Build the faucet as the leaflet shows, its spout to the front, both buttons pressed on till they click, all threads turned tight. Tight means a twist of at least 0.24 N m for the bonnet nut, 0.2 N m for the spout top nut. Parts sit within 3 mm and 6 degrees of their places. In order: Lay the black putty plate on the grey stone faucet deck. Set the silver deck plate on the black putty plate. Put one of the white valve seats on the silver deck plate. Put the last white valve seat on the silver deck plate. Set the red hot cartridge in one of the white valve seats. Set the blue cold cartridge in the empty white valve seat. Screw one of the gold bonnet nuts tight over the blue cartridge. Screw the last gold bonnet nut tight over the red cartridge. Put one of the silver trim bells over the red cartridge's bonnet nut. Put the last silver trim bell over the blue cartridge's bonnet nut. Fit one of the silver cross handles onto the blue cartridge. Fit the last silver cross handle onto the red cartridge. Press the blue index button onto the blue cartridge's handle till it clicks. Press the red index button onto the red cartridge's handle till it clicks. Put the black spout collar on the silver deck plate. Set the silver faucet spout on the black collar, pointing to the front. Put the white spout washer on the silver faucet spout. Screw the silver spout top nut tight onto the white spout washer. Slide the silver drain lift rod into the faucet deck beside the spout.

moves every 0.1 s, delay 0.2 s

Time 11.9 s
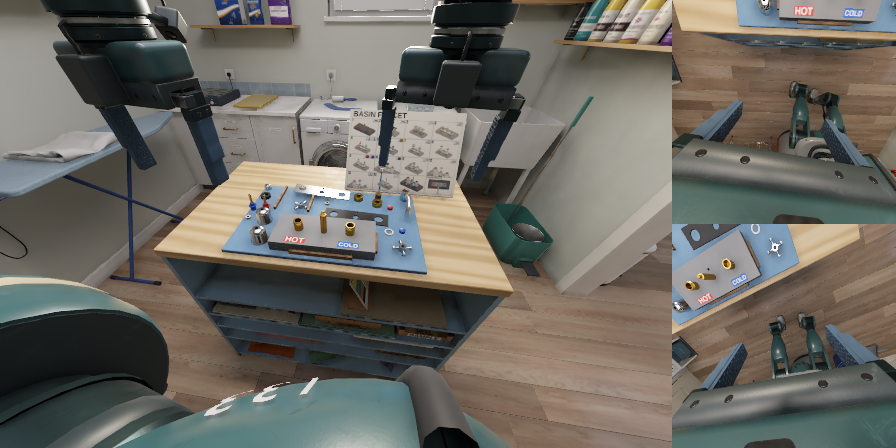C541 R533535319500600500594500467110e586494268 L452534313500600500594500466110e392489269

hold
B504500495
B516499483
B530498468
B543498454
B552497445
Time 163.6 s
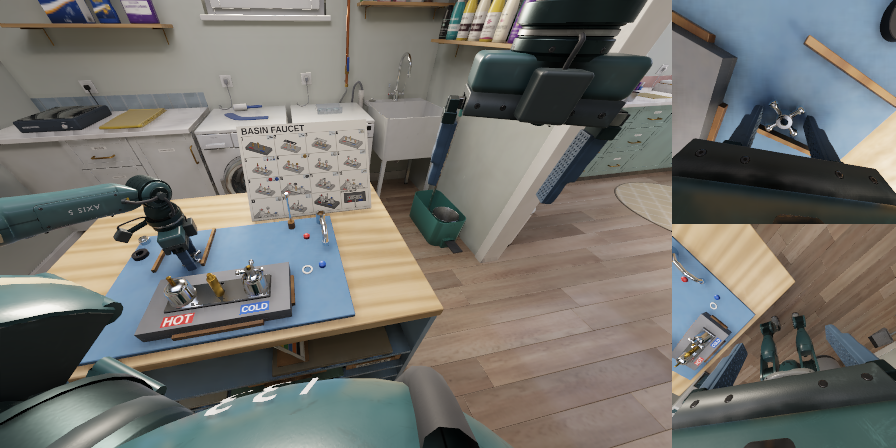C541 R547536307500600500594500467110e601495258 L403618349501600500456500590058e377541282

hold
L500500500500500500500
hold
hold
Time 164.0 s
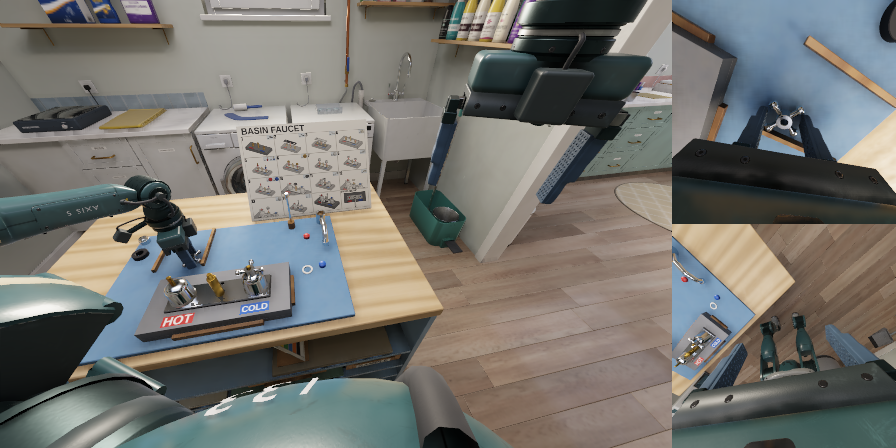C541 R547536307500600500594500467110e602495258 L403618349501600501455500590041e377541282

hold
hold
L500500500500500500492
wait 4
L500493500
L500483500
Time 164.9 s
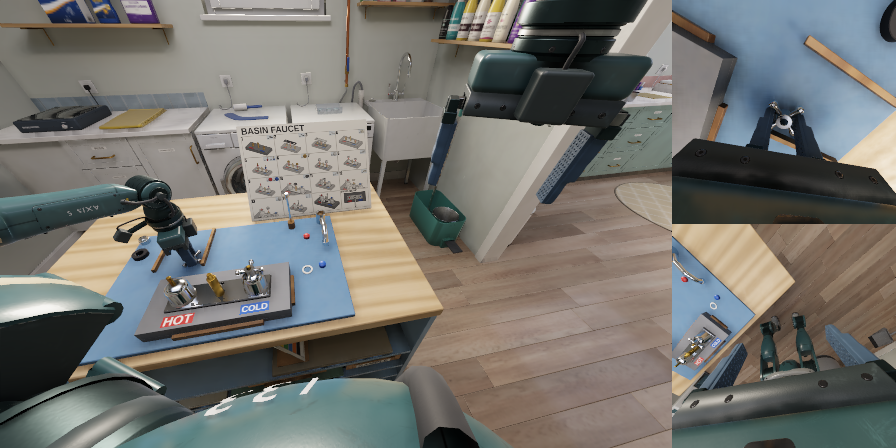C541 R547536307500600500594500467110e602495258 L404618349501600500456500590028e377541282

L501468499500501500500
L503456496500504500500
L507451485500514500500
L512453473499524500500
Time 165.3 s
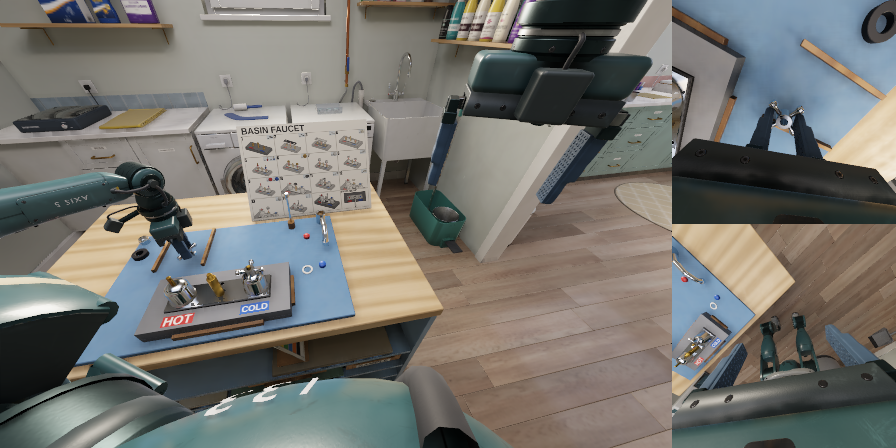C541 R547536307500600500594500467110e602495258 L404608348500600501457500590028e376540280

L517464463499533500500
L520475457499540500500
L521483454500542500500e494501472
L521487455499540500500e494504473
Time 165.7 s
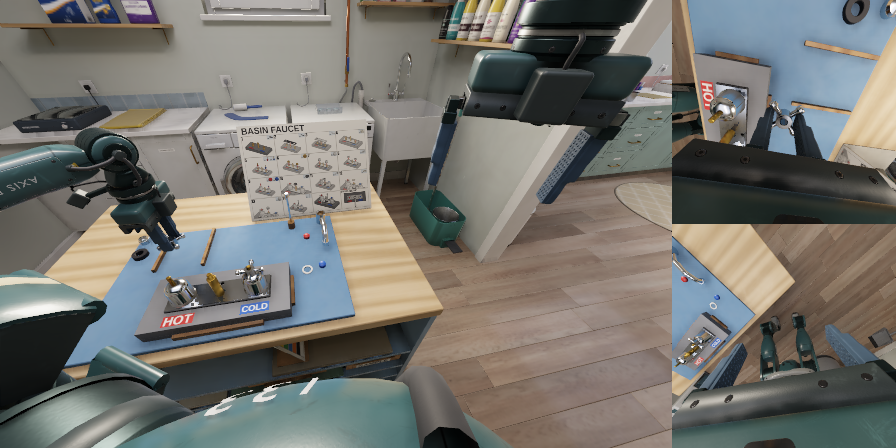C541 R547536307500600500594500467110e601495258 L410590335500600501497499600028e373538271

L518492462499535500500
L513498472499526499500
L508506484499515499500
L503511494499506500500
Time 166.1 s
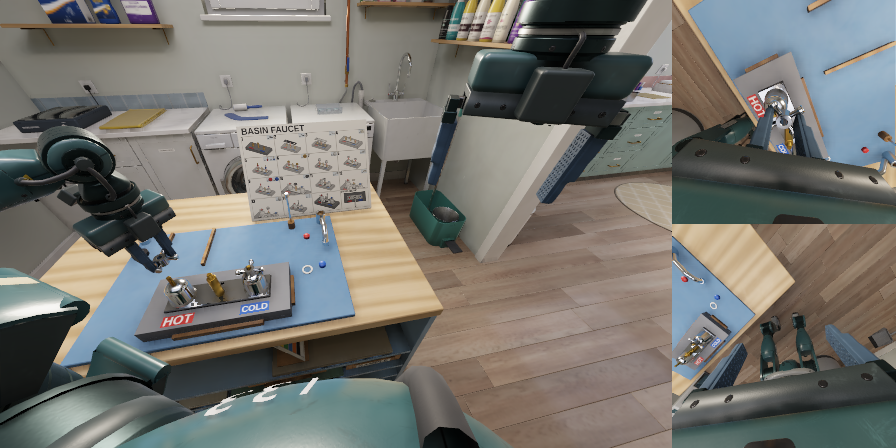C541 R547535307500600500594500467110e601495258 L418585318500600501550499587028e371538260

L501508498
hold
L500500500
hold
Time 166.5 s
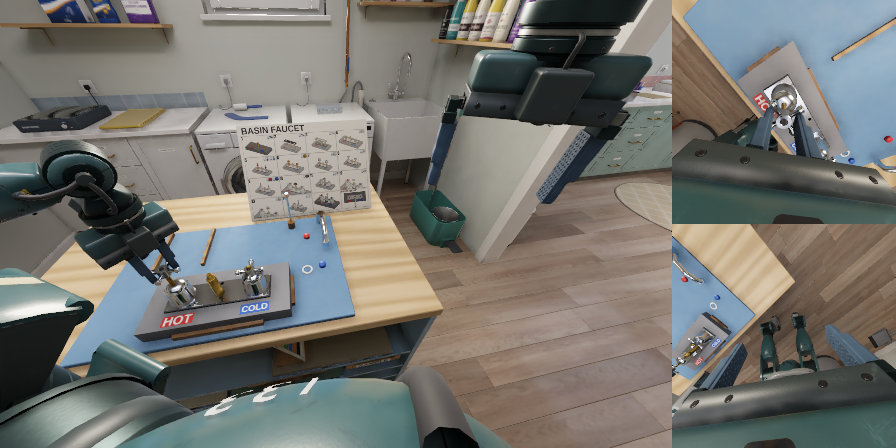C541 R547536307500600500594500467110e602495258 L419588315500600500558500581028e371538257

hold
L500504500
L500509500
L499512500501500500500
L499514500
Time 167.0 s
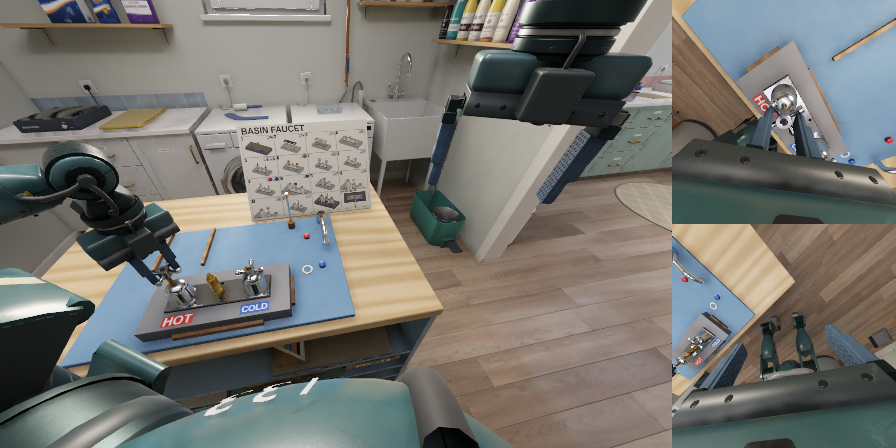C541 R547535307500600500594500467110e601495258 L419589315500600500558500582028e371538257

L500514500
L501512500
L500507500
L500502500
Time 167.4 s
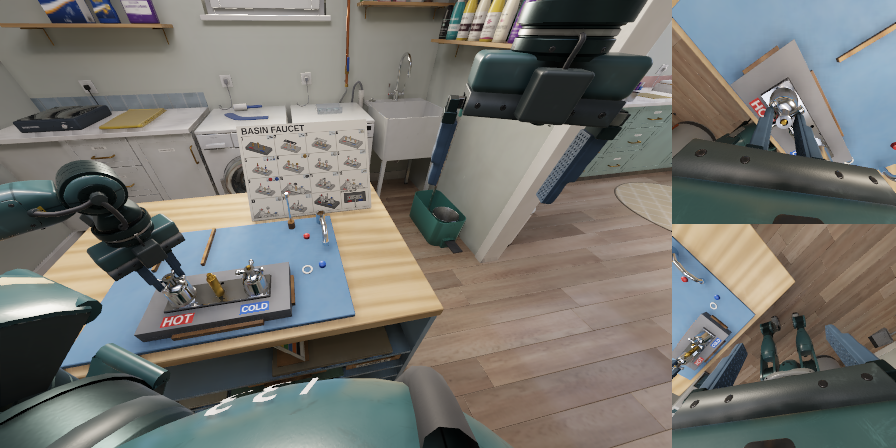C541 R547535307500600500594500467110e602495258 L419595315500600501558499582028e371537256

hold
hold
L500501500500500500514
hold
L500500500
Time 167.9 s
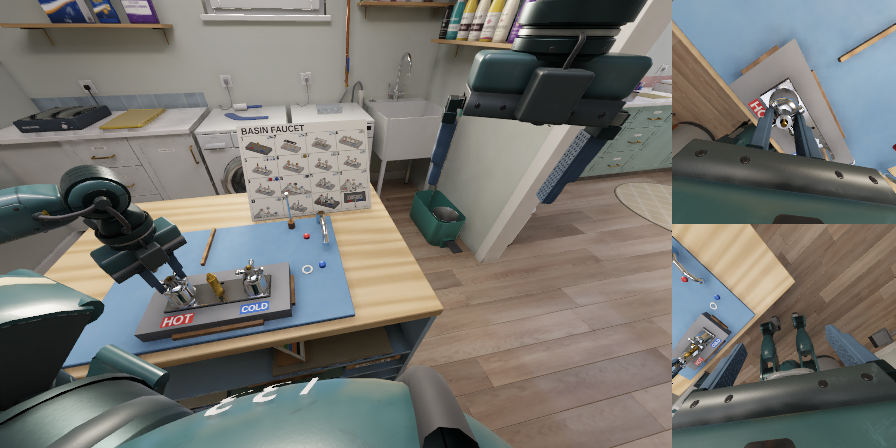C541 R547536307500600500594500467110e602495258 L419596315500600501558499582028e371537257

hold
hold
hold
L500493500
L501485501500500500493
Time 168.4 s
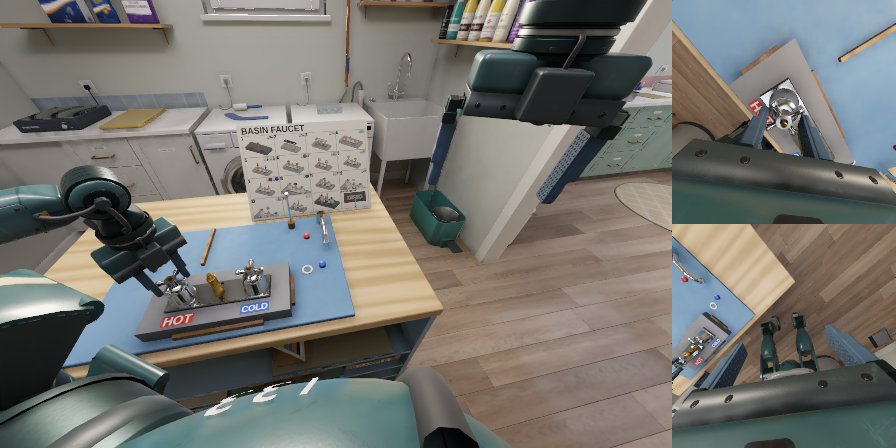C541 R547535307500600500594500467110e601495258 L419596315500600501558499582042e371537257

L508480503
L517479507499499500500
L531487513499497500500
L545495519500496500500
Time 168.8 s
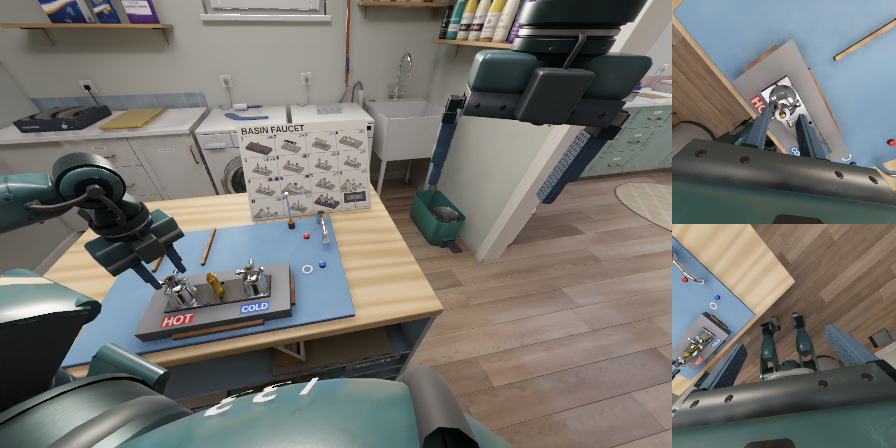C541 R547535307500600500594500467110e602495258 L420591315500600501558499582035e371537258

L552499521500496500500
L555500522500496500500
Re500500500 L556500522500495500500e533502562
L557500523500495499500e538500558
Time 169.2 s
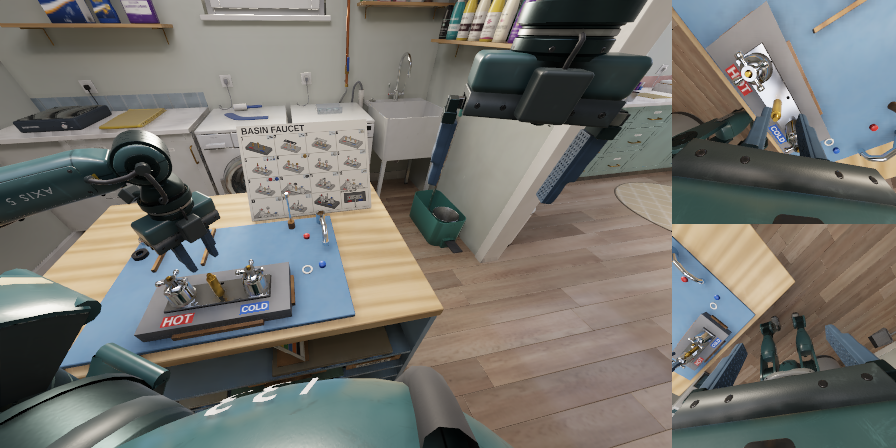C541 R547535307500600500594500467110e601495258 L438587322500600500553500585035e376539280

L557499523501495499500e542500551
L557500522500495500500e547500548
L556502522500496500500
L555507522501496499500
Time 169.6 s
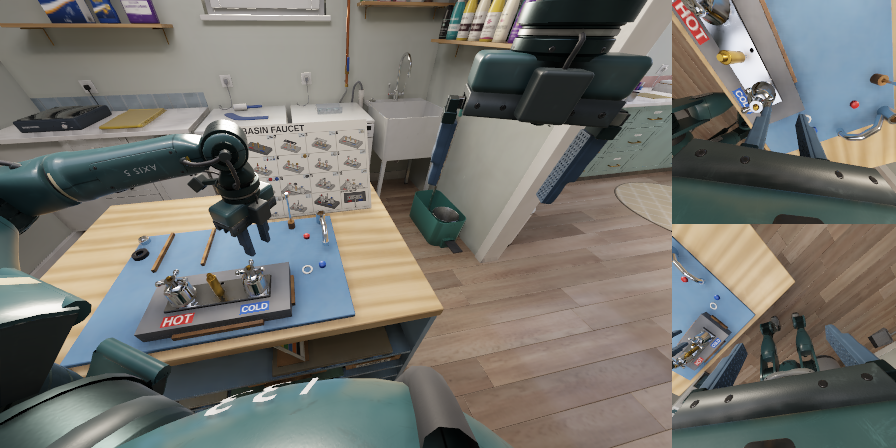C541 R547535307500600500594500467110e601495258 L463587332500600500547500588035e393539306

L548520519501496499500
L537534516500497499500
L522543510
L509546504
